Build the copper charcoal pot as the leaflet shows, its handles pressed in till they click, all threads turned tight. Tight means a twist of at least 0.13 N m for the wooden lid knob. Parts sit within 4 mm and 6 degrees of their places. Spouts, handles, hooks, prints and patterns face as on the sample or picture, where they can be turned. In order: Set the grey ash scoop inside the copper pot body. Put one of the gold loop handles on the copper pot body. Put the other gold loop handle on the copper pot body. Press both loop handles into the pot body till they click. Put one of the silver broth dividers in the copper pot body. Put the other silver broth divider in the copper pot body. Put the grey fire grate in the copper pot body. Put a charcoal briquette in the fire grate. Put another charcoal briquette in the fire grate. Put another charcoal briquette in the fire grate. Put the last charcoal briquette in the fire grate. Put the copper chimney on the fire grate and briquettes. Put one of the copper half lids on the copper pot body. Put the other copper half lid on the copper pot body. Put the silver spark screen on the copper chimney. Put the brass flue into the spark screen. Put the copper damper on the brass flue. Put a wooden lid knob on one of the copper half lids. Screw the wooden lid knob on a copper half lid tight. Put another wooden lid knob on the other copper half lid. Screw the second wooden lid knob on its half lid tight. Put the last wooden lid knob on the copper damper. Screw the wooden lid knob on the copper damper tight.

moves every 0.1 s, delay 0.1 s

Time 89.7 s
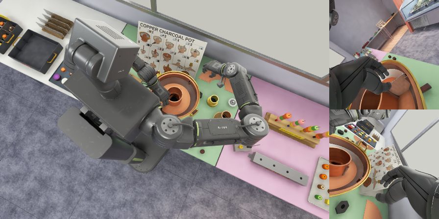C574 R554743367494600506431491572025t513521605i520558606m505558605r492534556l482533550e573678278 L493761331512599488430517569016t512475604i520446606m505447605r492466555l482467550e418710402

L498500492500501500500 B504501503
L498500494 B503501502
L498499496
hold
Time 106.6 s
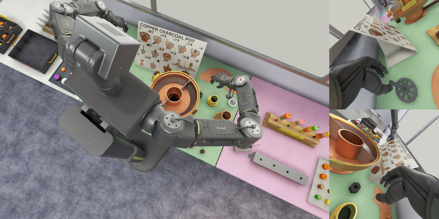C574 R568761358494600506430491571025t513521605i520558606m505558605r492534556l482533550e572686276 L425775455501600499400501509027t513480605i520441605m505441605r492466556l482467551e380685406

L501504499
L501510499501500501500
L501515499
L500516500e509516498
L500515500
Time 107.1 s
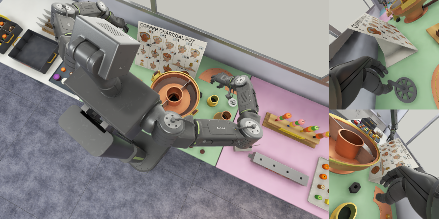C574 R568761358494600506430491571025t513521605i520558606m505558605r492534556l482533550e572686276 L425777455500600500400500509027t513480605i520441605m505441605r492466556l482467551e381687407

L500514499
L499510499
L500505498
hold
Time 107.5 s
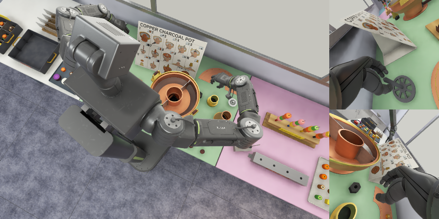C574 R568761358494600506430491571025t513521605i520558606m505558605r492534556l482533550e572686276 L425782455500600500400500509027t513480605i520441605m505441605r492466556l482467551e384692406

hold
hold
Lt500496500i500503500m500502500
Lt500494500i500505500m500505500
Lt500494500
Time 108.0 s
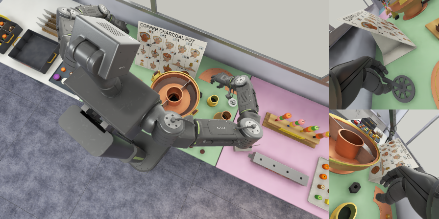C574 R568761358494600506430491571025t513521605i520558606m505558605r492534556l482533550e572686276 L426783455500600500400500509024t513479605i520442605m505442605r492466556l482467551e384692406

Lt500495500i500505500m500505500
Lt500495500i500505500m500505500
Lt500495500i500505500m500505500
Lt500499500i500505500m500505500
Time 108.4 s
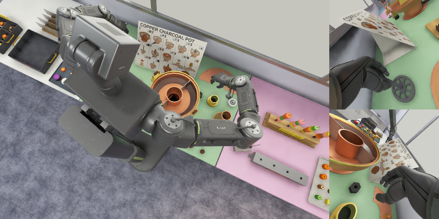C574 R568761358494600506430491571025t513521605i520558606m505558605r492534556l482533550e572686276 L425783455500600500400500509010t513472605i520449605m505449605r492466556l482467551e384692406

Li500505500m500505500
Li500505500m501500500
Li500506500
Lt500495499i499501499m500502499
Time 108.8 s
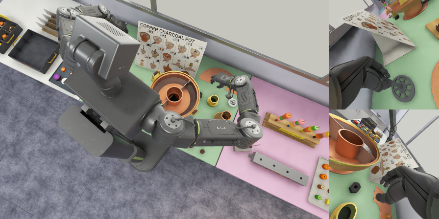C574 R568761358494600506430491571025t513521605i520558606m505558605r492534556l482533550e572686276 L426783455500600500400500509007t513473605i520454606m505451606r492466556l482467551e384692406

Lt500490497i499502498m500505498r500500498l500500498
L499497499l501500498
L500489499t500491497i499503499m500505498r500500497
L500477499t500490497i499504499m499506498l501499498
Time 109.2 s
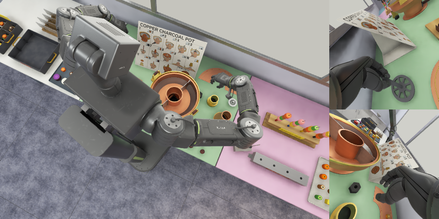C574 R568761358494600506430491571025t513521605i520558606m505558605r492534556l482533550e572686276 L425783455500600500400500509005t513470604i520455605m506452605r492466554l482467549e384692406

L498460498500503500500t500489496i499505498m499507497r500500498
L496445496500506500500t501488496m499508496r500500498l501500498
L494434493500510500500t501486495i499505498m500509496r500500498l500500498
L492429491500512500500m500509495r500500498
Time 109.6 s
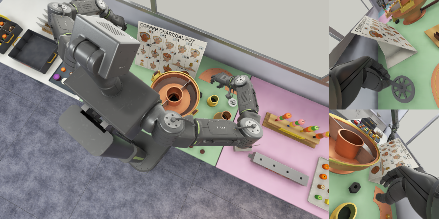C574 R568761358494600506430491571025t513521605i520558606m505558605r492534556l482533550e572686276 L425770455500600501401499513003t513469604i520457604m505452606r492466552l483467547e378685405

L491426490500514500500r500500498l500500498
L493427487499515500500m499510495r500500498
L500431478499516500500i499503499r500499498l500499498
L509438467499516500500
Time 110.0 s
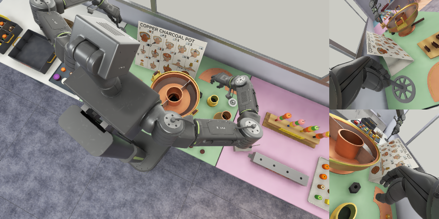C574 R568761358494600506430491571025t513521605i520558606m505558605r492534556l482533550e572686276 L423744451500600501405499530003t513469604i520457604m506452605r492466549l482467544e367671401

L520448456499516500500
L529458448499516500500
L536468442499516500500r500499499l500499499
L539476440499516500500
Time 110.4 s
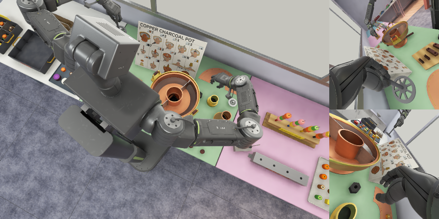C574 R568761358494600506430491571025t513521605i520558606m505558605r492534556l482533550e572686276 L430729436499600501411499546003t513469604i520457605m506452605r492465548l482465543e362666397

L541483439499516500500
L543487439499515500500
L544490438499515499500
L544492438499515499500
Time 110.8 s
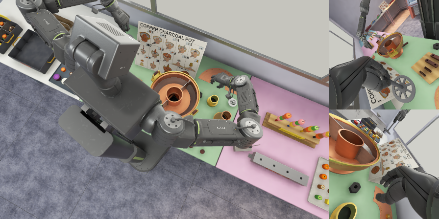C574 R568761358494600506430491571025t513521605i520558606m505558605r492534556l482533550e572686277 L442725419499600501419498559003t513469604i520457605m506452605r492465547l482465543e363666397

L544494439499516499500e526512521
L545496439499516499500e532514524
L545498439499516500500e540516527
L545499439499515500500e549517528
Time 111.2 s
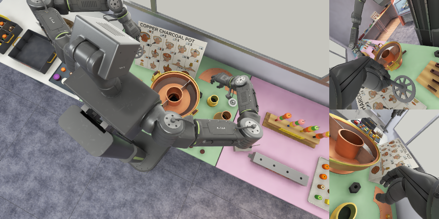C574 R568761358494600506430491571025t513521605i520558606m505558605r492534556l482533550e572686277 L457724400499600501431499572003t513469604i520457605m506452605r492465547l482465543e370670403

L545499439500515500500t500486495i499502499m499511494r499499499e555521527
L545499439500515499500e562521525
L545499439500516499500e569521522
L546500439499516499500e576519518
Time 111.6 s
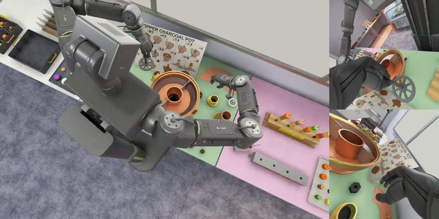C574 R568761358494600506430491571025t513521605i520558606m505558605r492534556l482533550e572686276 L474724378499600501446499584003t513469604i520456605m506452605r491464547l482465543e392677414

L546501440499516499500
L547502440499515499500
R499499499 L547502441499515499500
L548504442500515500500
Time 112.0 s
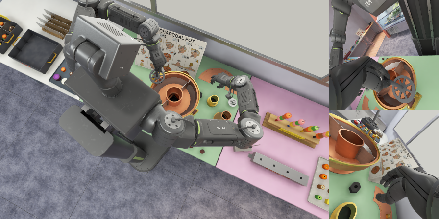C574 R568761358494600506430491571025t513521605i520558606m505558605r492534556l482533550e572686276 L487724361499600501460499592003t513469604i520456605m506452605r491464547l482465543e411682417

L549508447500515500500
L549513455500515499500e575512476
L541522474499513499500e553513478
L531530491499510499500i499501500e532514482
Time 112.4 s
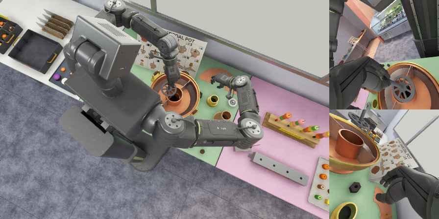C574 R568761358494600506430491571025t513521605i520558606m505558605r492534556l482533550e572686276 L506729344499600501478499598003t513469604i520456605m506452605r491464547l482465543e443687411

L517531502499506499500
L507527504500503499500
L501517503
hold
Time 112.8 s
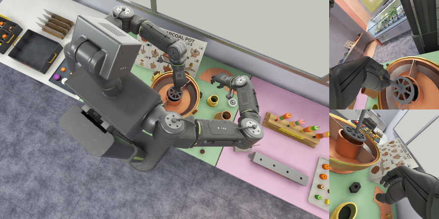C574 R568761358494600506430491571025t513521605i520558606m505558605r492534556l482533550e572686276 L510738345499600500484500599003t513469604i520455605m506452605r491464547l482465543e447692407

Li500503499m498512494
hold
hold
hold
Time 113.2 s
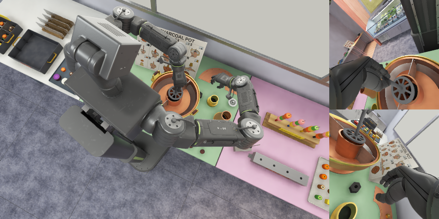C574 R568761358494600506430491571025t513521605i520558606m505558605r492534556l482533550e572686276 L510739345499600500483500599003t513469604i520456605m505452605r491464547l482465543e447692407

hold
hold
L497499500
hold
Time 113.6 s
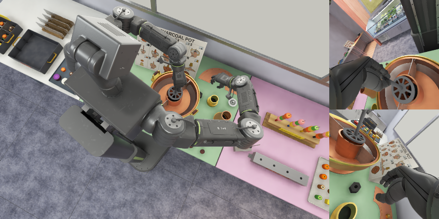C574 R568761358494600506430491571025t513521605i520558606m505558605r492534556l482533550e572686276 L510739345499600500483500599002t513469604i520456605m505452605r491464547l482465543e447692407

hold
hold
hold
L497499499500502500500
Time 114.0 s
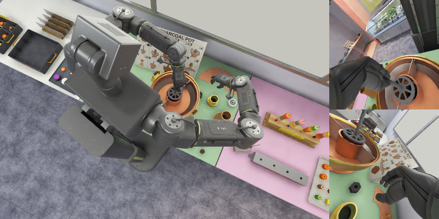C574 R568761358494600506430491571025t513521605i520558606m505558605r492534556l482533550e572686276 L510739345499600500483500599002t513469604i520456605m505452605r491464547l482465543e446692407

L496500499500505499500t499487495i499501499m500512493
L496500498500507499500
L496501498500507499500
L496504498500505500500
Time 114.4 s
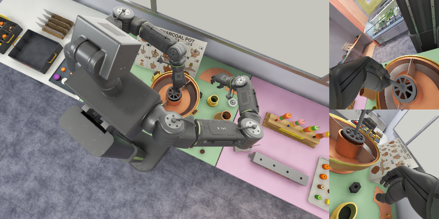C574 R568761358494600506430491571025t513521605i520558606m505558605r492534556l482533550e572686276 L509739345500600500489500599004t513470604i520455605m508452605r491464547l482465543e446692407

L497507499
L498511499
L498513500
L498517500
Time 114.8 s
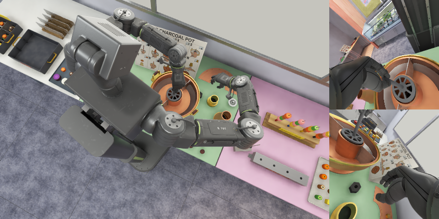C574 R568761358494600506430491571025t513521605i520558606m505558605r492534556l482533550e572686276 L509742345500600500492500600004t513471604i520455605m508452605r491464547l482465543e447694406

L498521500
L497528500
L498530501t502489496i499504499m498503500
L498530501
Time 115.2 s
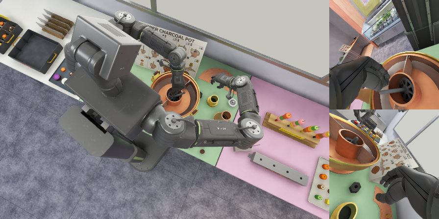C574 R568761358494600506430491571025t513521605i520558606m505558605r492534556l482533550e572686276 L509750345500600500492500600000t512464603i519457604m506458602r491464547l482465543e446698405

L499529501t500504502i500499501m499498503r501502509l501502508
L498526500t500501502i501501501m500501502
L498522500t500500502
L498517500t500498500m500500501e500505497
